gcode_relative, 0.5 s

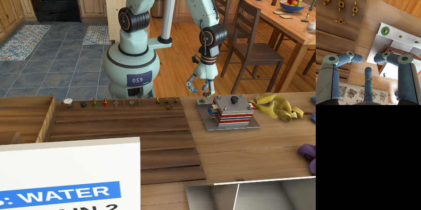R 419 156 139, 0 1 -100, 46 89 1, 29, tips 0 -23 133, 20 11 132, -20 11 132. Base. Camera 1040 -329 681, -70 32 -63, 38 92 5

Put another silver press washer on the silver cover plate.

G91 G1 X-73.1 Y-105.7 Z-35.6 A-0.1 B-0.2 C-7.2 S29.6
